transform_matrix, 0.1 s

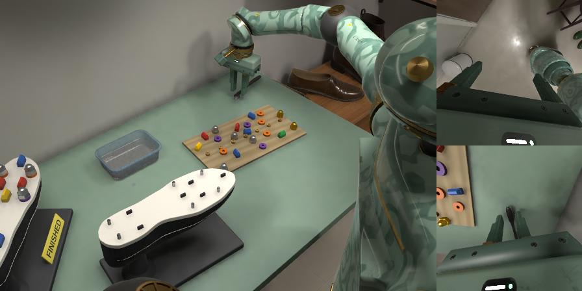R 462 -651 37, 1 1 -100, 94 -33 0, 26. L 202 579 301, 0 0 -100, 0 -100 0, 110. Base. Camera 273 466 787, 16 -74 -66, -97 -23 2
right matrix: 0.329 0.944 0.005 0.462 0.944 -0.329 0.005 -0.651 0.007 0.003 -1.000 0.037; gripper: 0.026
left matrix: 1.000 0.000 -0.001 0.202 0.000 -1.000 0.000 0.579 -0.001 0.000 -1.000 0.301; gripper: 0.110
base: 0.000 0.000 0.000

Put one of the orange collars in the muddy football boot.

right matrix: 0.430 0.903 0.006 0.440 0.903 -0.430 0.006 -0.622 0.008 0.003 -1.000 0.047
left matrix: 1.000 0.000 0.000 0.202 0.000 -1.000 0.000 0.580 0.000 0.000 -1.000 0.301
